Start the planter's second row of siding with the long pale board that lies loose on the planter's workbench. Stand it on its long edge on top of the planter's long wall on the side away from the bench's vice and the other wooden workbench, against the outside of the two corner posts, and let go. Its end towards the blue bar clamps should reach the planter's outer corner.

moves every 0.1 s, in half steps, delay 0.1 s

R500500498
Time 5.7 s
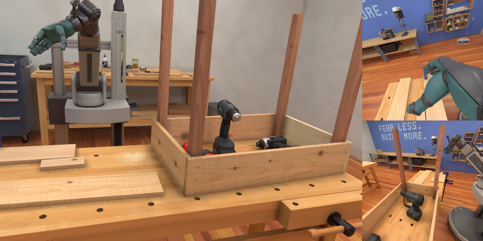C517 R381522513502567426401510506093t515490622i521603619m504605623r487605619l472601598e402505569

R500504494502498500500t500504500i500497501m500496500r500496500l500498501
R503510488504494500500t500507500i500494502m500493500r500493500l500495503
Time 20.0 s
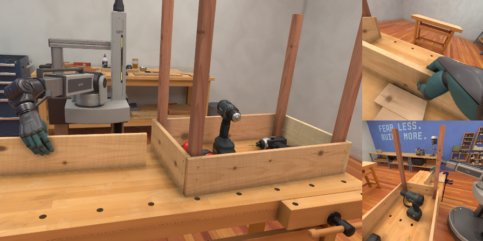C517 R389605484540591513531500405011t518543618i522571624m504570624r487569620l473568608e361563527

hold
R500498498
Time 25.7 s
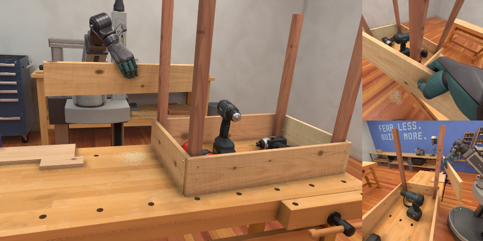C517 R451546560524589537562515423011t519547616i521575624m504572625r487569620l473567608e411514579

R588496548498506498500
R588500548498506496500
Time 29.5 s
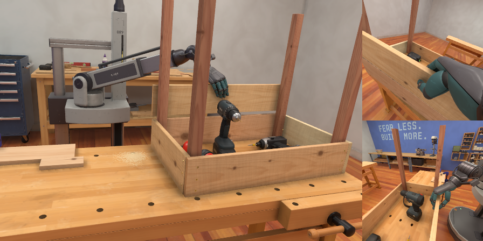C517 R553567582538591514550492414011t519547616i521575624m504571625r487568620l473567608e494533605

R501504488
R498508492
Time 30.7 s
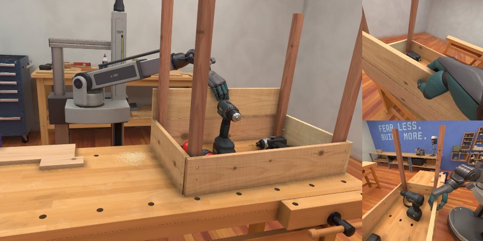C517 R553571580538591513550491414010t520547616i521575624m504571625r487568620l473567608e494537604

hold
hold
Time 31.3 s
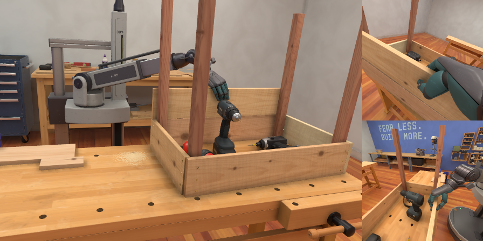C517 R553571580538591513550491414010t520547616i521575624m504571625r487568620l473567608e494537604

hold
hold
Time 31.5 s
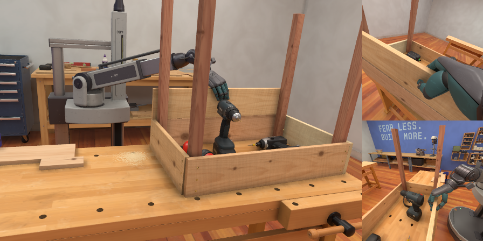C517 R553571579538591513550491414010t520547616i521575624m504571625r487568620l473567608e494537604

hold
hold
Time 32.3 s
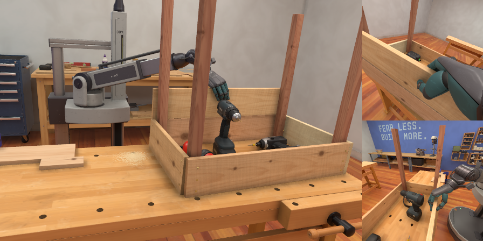C517 R553571580538591513550491414013t520546616i521576624m504572625r487569620l473567608e494537604

Rm500501500r500502500
Rt499497500i500504500m500504500r500504500l500504500
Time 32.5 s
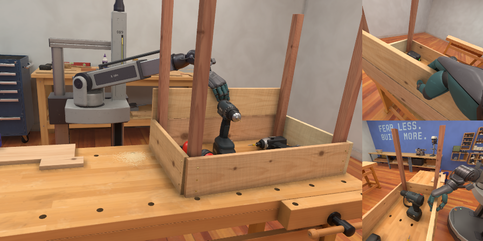C517 R554572580538591513550492414015t520545617i521577624m504573625r487569620l473568608e495537604

Rt498485503i500504499m500505499r500507500l499509499
Rt496476504i500506498m500506498r500509500l499513498
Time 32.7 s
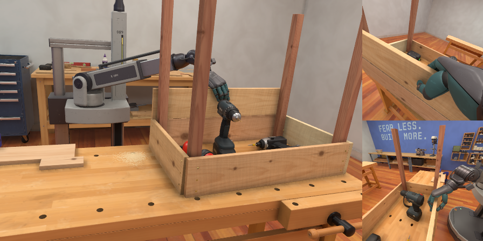C517 R553572580538592513550492414017t520544617i521578624m504574625r487571620l473570608e495537604

Rt497479504i500503499m500503498l500512498
Ri500499500m500500499r500503500l500507499
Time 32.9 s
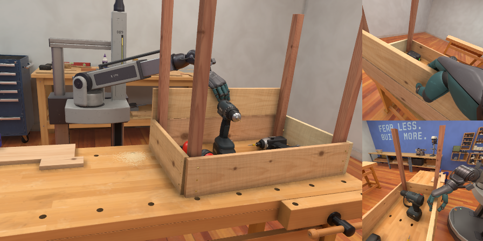C517 R553572580538592513550492414031t518533619i521581623m504578624r487576620l472577607e495537604

Rt499494502i500496501m500498500r500499500l500502500
R498496498i500496501l500499500
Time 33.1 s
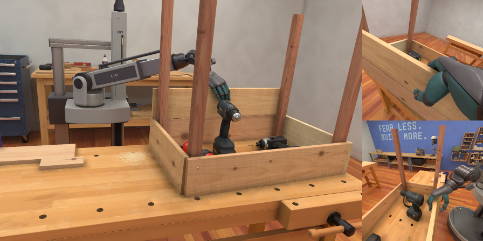C517 R553572580538592513550492414044t516522621i521582623m504579623r487579620l472583606e495537604

R498488498i500496500r500498500
R498476498l500498500
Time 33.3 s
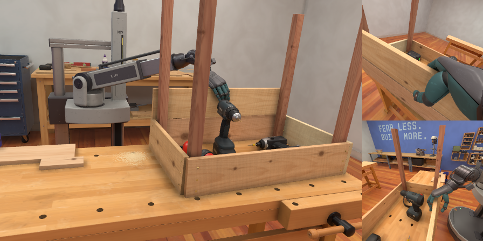C517 R553572580538592513550492414044t516519622i521579623m504577623r487578620l472583606e495537604

R498462498l500498501
R498450496l500497501
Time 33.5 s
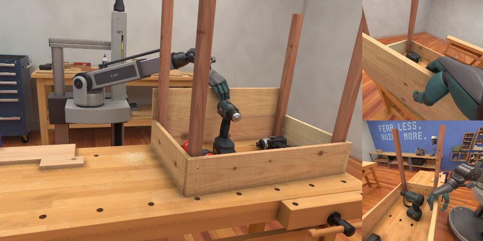C517 R553569580538591513550492414043t515519622i521577623m504577623r487577620l472582606e495535604

R500444496
R498446500
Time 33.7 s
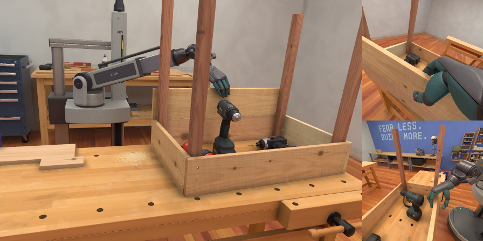C517 R553564580538591513550492414043t515519622i521577623m504577623r487577620l472580607e495530604

R496444508496500498500
R491442518492500498500
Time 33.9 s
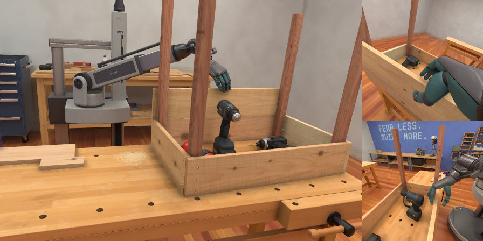C517 R553558580538591513550492414043t515519622i521577623m504577623r487577620l472579607e495525604

R487440529488500495500
R484440537484500493500
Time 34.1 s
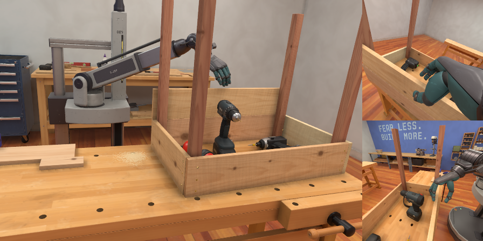C517 R553551582539591511550489414043t515519622i521577623m504577623r487577620l472579607e494520607

R484446535486500493500
R487456529488500495500
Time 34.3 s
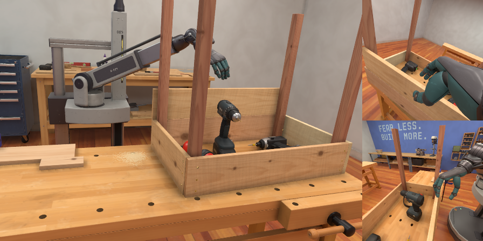C517 R551545586541591505550482415043t515519622i521577623m504577623r487577620l472579607e492516612

R491470520492500498500
R493480512494500498500
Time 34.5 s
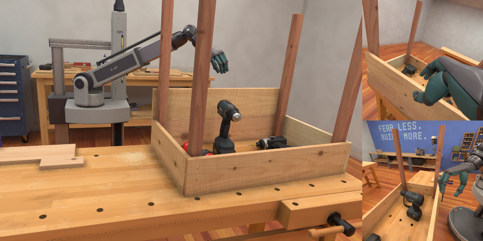C517 R550540590543590501549477416043t515519622i521577623m504577623r487577620l472579607e490514617

R496490504
hold
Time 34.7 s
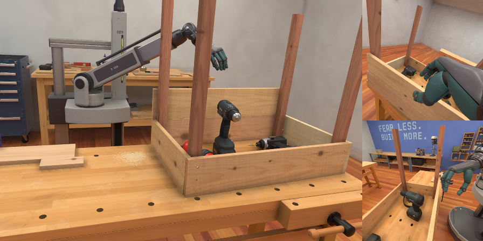C517 R549537592543590499549475417043t515519622i521577623m504577623r487577620l472579607e489512619

hold
hold
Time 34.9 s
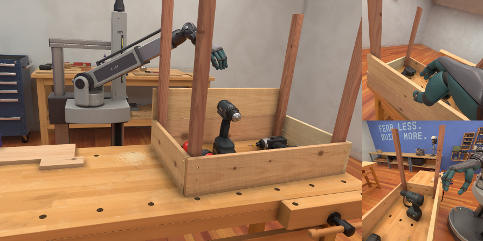C517 R549537592544590498549475417043t515519622i521577623m504577623r487577620l472579607e489512619

hold
hold
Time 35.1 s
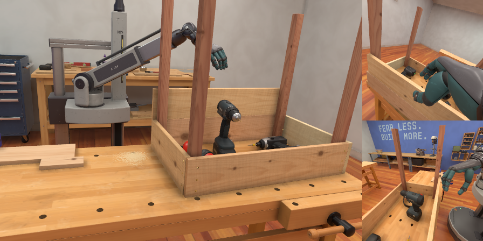C517 R549537592544590498549475417043t515519622i521577623m504577623r487577620l472579607e489512619

hold
hold
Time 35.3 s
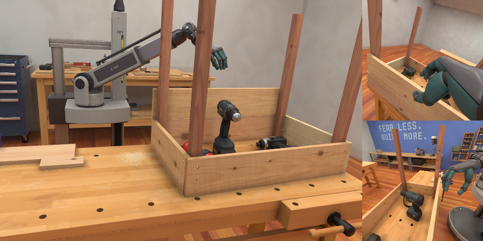C517 R549537592544590498549475417043t515519622i521577623m504577623r487577620l472579607e489512619

hold
hold
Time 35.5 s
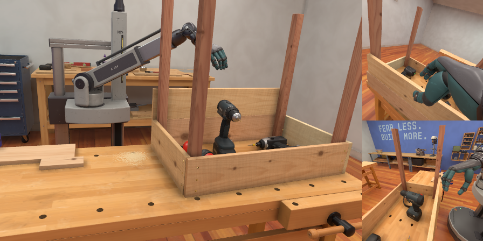C517 R549537592544590498549475417043t515519622i521577623m504577623r487577620l472579607e489512619

hold
hold
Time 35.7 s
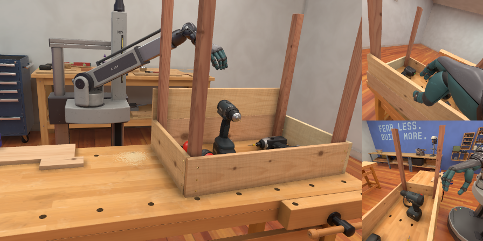C517 R549537592544590498549475417043t515519622i521577623m504577623r487577620l472579607e489512619

hold
hold
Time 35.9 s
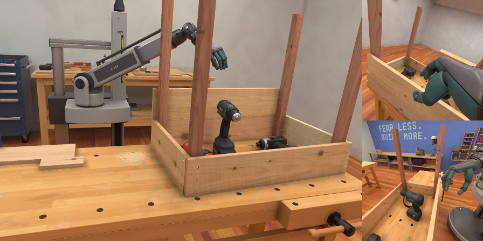C517 R549537592544590498549475417043t515519622i521577623m504577623r487577620l472579607e489512619

hold
hold
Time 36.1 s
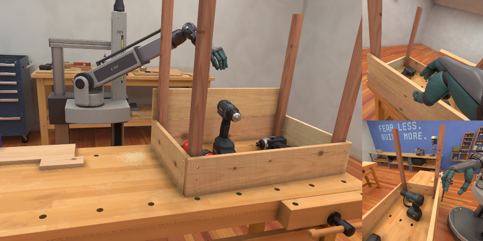C517 R549537592544590498549475417043t515519622i521577623m504577623r487577620l472579607e489512619

hold
hold
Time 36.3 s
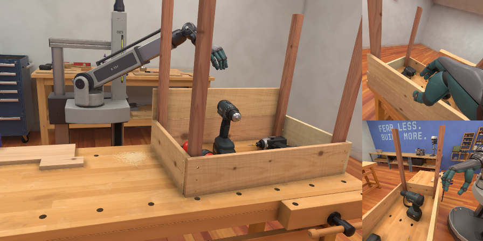C517 R549537592544590498549475417043t515519622i521577623m504577623r487577620l472579607e489512619

hold
hold
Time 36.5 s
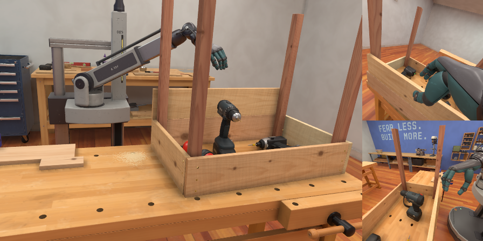C517 R549537592544590498549475417043t515519622i521577623m504577623r487577620l472579607e489512619

hold
hold
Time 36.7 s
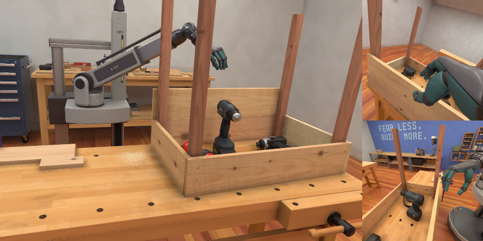C517 R549537592544590498549475417043t515519622i521577623m504577623r487577620l472579607e489512619

done
